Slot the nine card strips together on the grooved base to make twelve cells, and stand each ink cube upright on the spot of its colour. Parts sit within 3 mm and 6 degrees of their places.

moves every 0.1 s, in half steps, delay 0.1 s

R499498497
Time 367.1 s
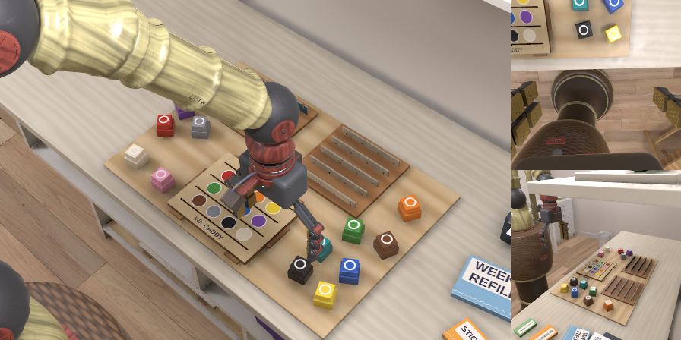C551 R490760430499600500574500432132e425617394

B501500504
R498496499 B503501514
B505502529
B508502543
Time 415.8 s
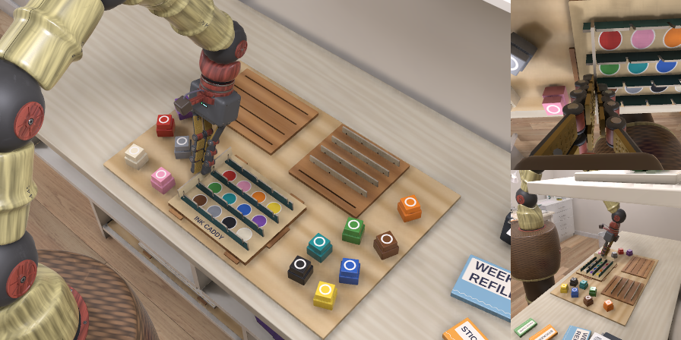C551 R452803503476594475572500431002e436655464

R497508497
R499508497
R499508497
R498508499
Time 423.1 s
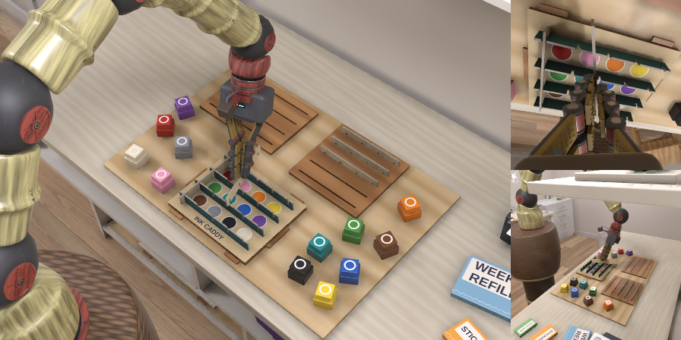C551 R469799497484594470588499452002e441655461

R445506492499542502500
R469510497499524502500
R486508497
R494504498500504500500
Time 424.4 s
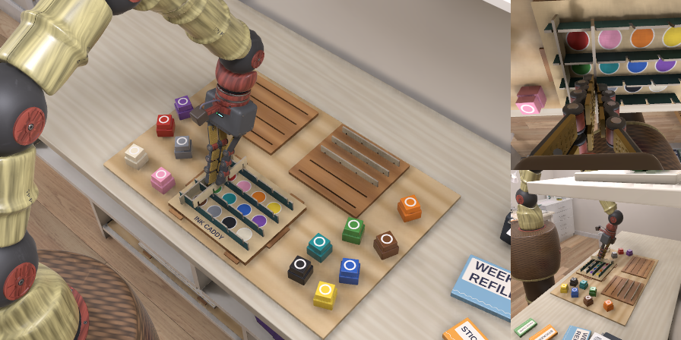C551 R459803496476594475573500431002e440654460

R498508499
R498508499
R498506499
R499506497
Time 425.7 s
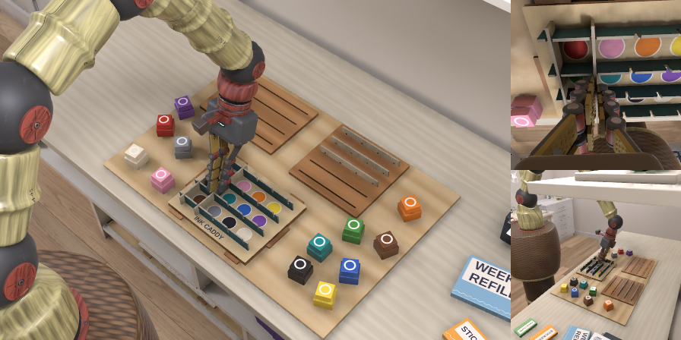C551 R459809496476594475573500431002e441658463

R498498499502500501504
hold
hold
hold
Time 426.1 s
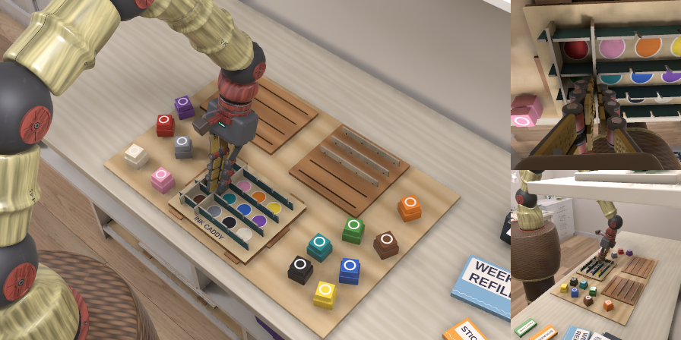C551 R459809496476594475573501431006e442658462

hold
R497490497
R497478497
R503456499501498498500
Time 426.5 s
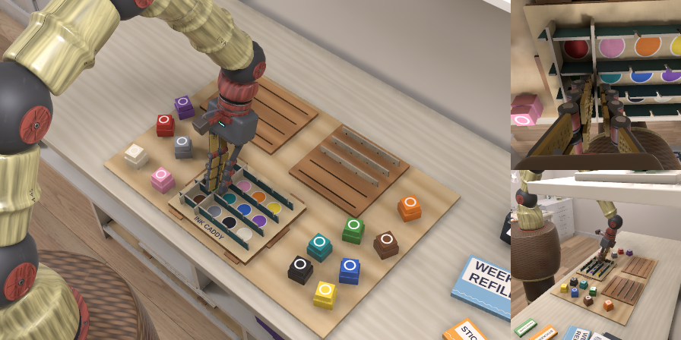C551 R459808496476594475573501431010e441658462

R509434499501492498500
R530438505500478500500
R558466511498458499500
R578494515498446499500
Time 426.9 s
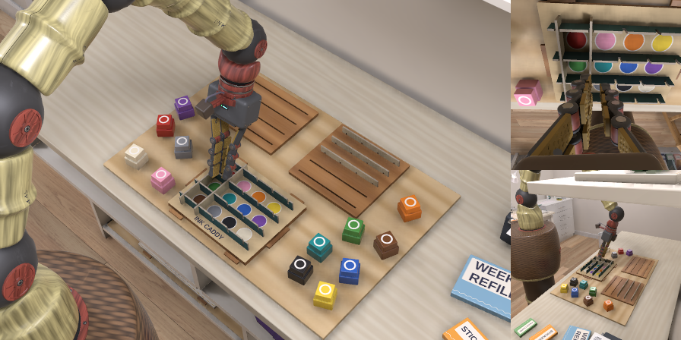C551 R464797496479594474580501440010e439651459

R585506517498442499500
R586508516500440500500
R584506515501440498500
R583506512501440498500
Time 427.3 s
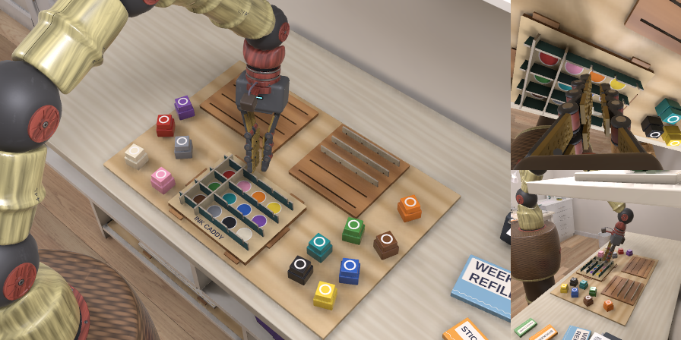C551 R482798500491594467597501478010e444657463

R584506515501440498500
R586506516501440498500
R585506517499440497500
R584506517501438496500
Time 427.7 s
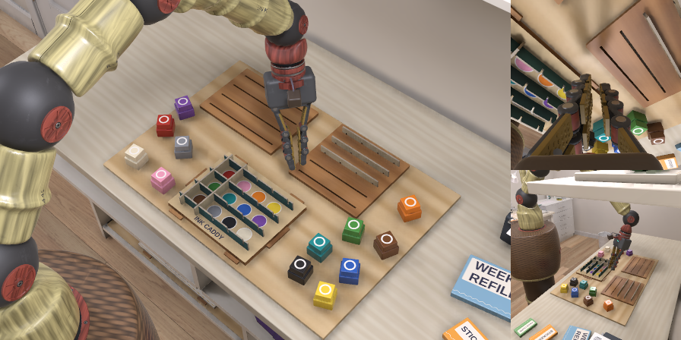C551 R500800504505594467598502520010e449662465

R584508517501438496500
R582506514501442498500
R580508515501444498500
R563512513501454498500
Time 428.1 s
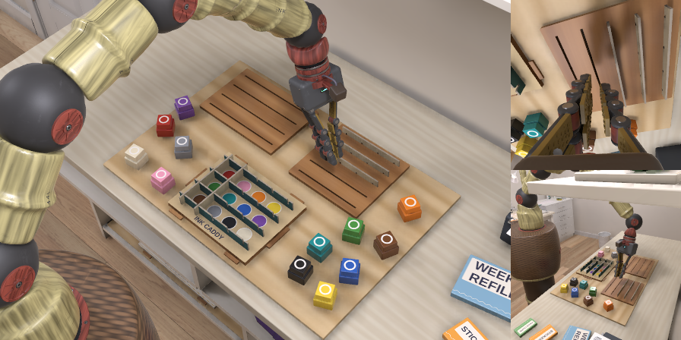C551 R518802507519594472581501559010e453667465

R534518506501472498500
R512516502501488498500
R501508498
hold
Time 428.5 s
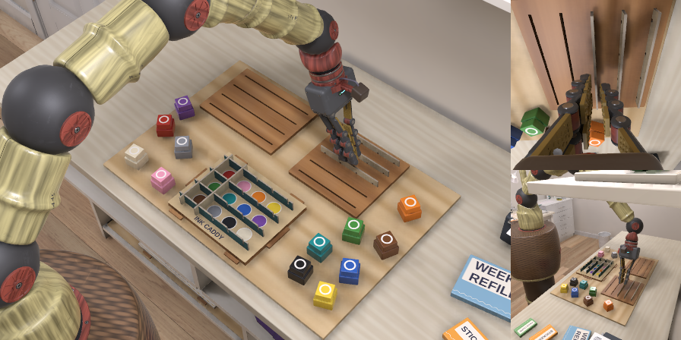C551 R525805509524594476569501572010e456670465

hold
hold
R496512500
R493526502501500498500
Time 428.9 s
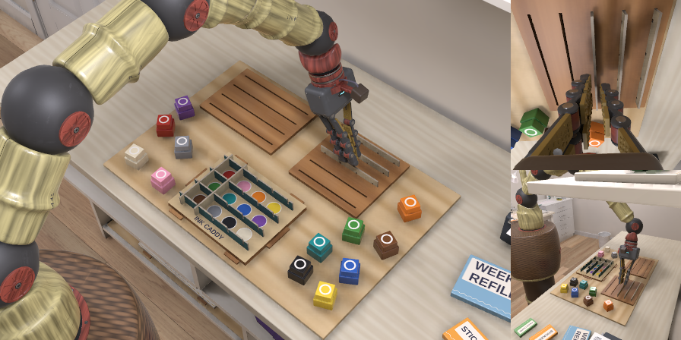C551 R525806509524594476569501572010e457670465

R494528500
R497516501
hold
hold
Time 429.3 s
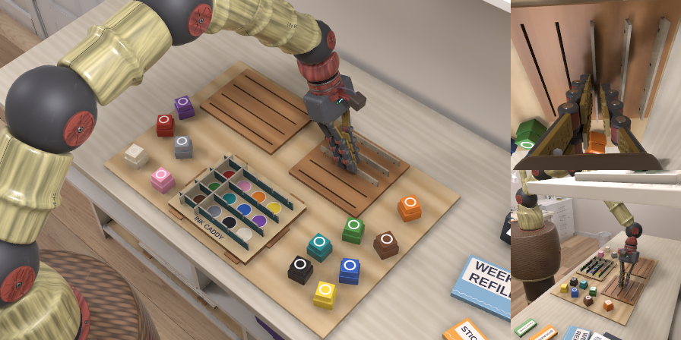C551 R525811509524594476569500572010e457674467

R498496499500500500490
hold
hold
R499496497
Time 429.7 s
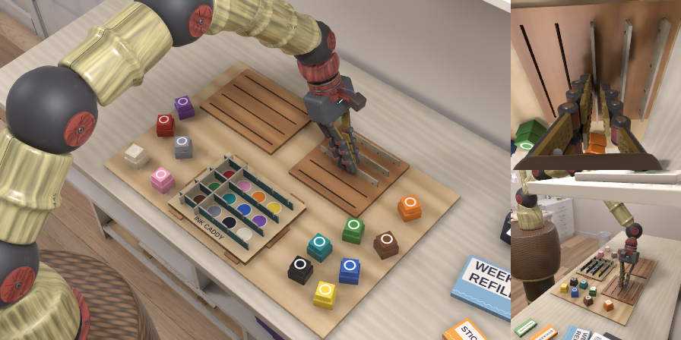C551 R525812510524594476569500572010e457674467

hold
hold
hold
hold
hold
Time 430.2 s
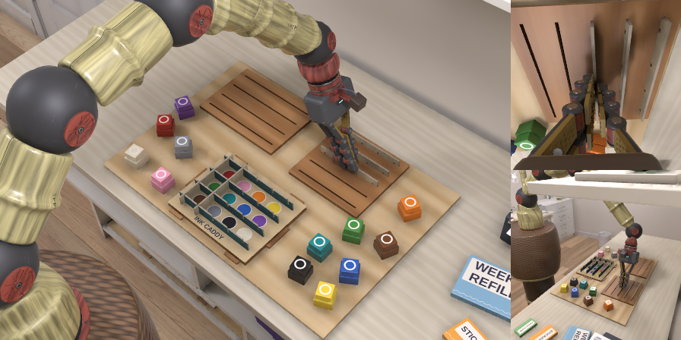C551 R525812509524594476569500572003e457674467

hold
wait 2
R498480499
R494462498500502500500
R474442490500518500500
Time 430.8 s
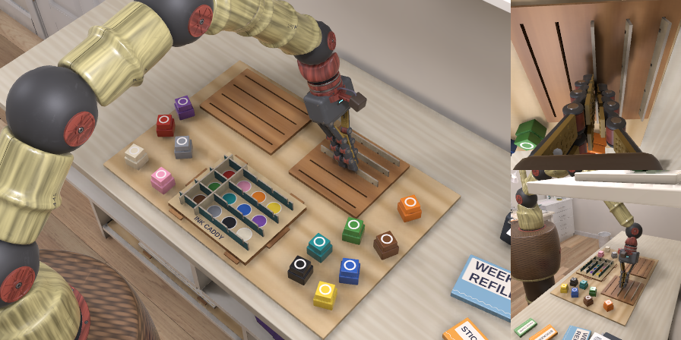C551 R525811509524594476569500572002e457674467

R452438480500536500500
R433452474500550500500
R421476470499558502500
R418494469497564501500
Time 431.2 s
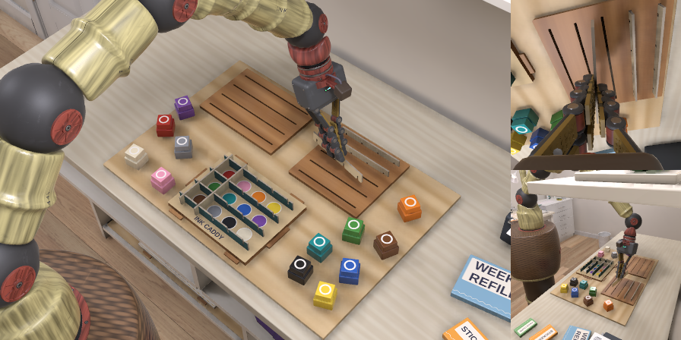C551 R516800506519594472583499556002e453665464

R418498469497564501500
R416498468499564502500
R415498465501564503500
R417498466501566503500
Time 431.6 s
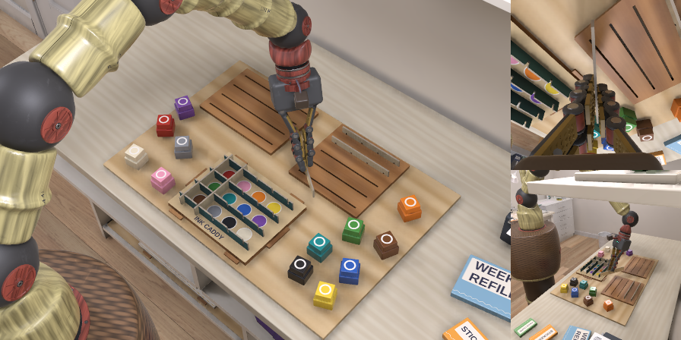C551 R500799500505594466599499514002e449661464

R416498468499566502500
R416498468499564502500
R416498468499564502500
R420500469499564502500
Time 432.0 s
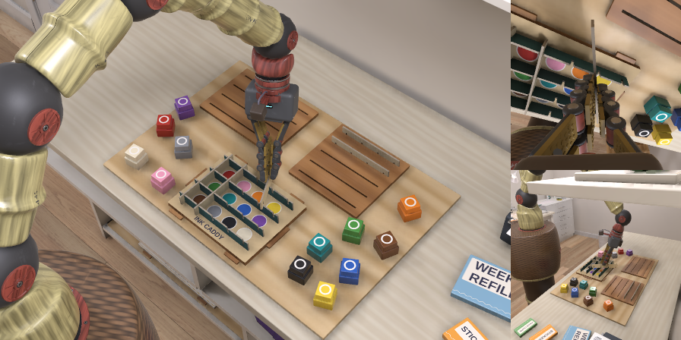C551 R483799494490594468595499468002e446656460

R427500472499558502500
R446506479499542502500
R468510488501524503500
R485508494
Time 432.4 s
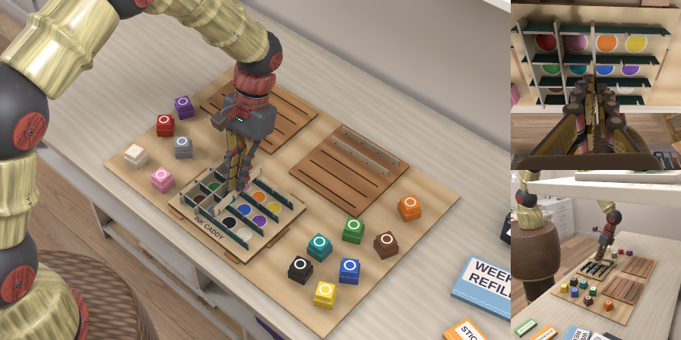C551 R468800489478594474575499434002e443652456

R494504498500504500500
hold
hold
hold
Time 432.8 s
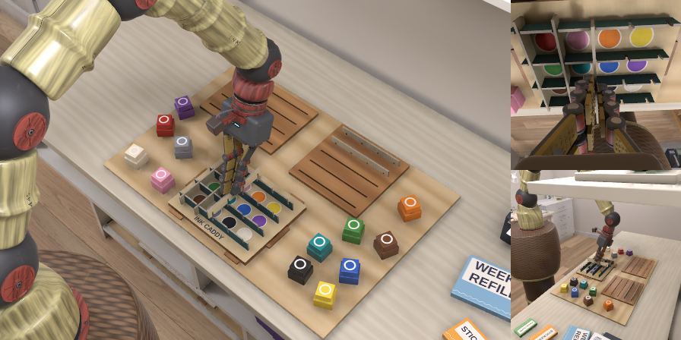C551 R467802489476594475572500431002e444653456

R499498497
R499504497
R498508499502498501500
R496508499
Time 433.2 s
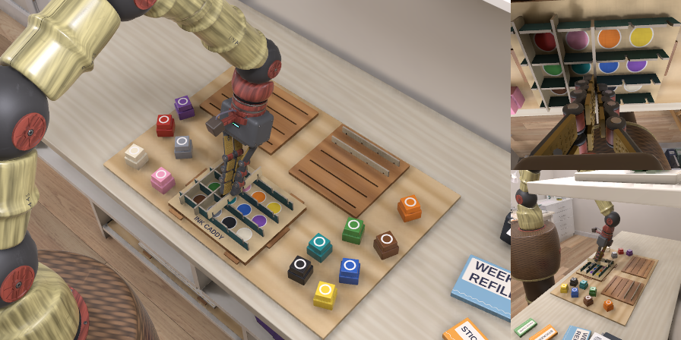C551 R467802488476594475572500431002e444653456

R496508499500500500500
R497508497
R499508497
R498506499
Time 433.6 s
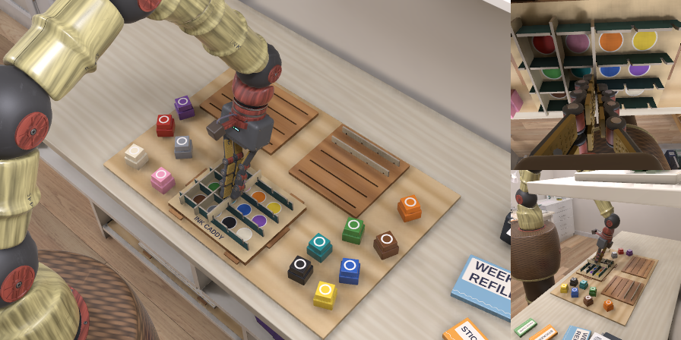C551 R467805488476594475573500431002e445655457

R498508499
R498508499
R499508497
R499506497
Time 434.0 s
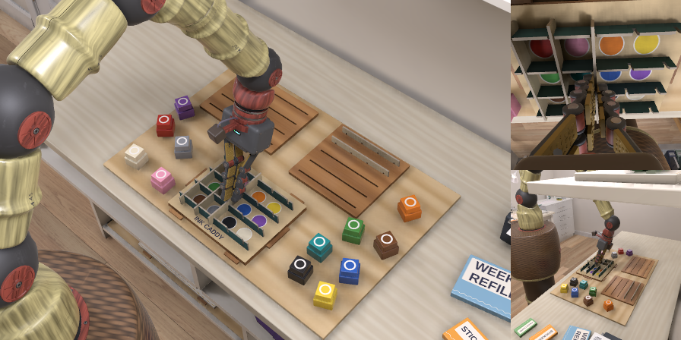C551 R467807488476594475573500431002e446656458

R496504499
R496502499
hold
hold
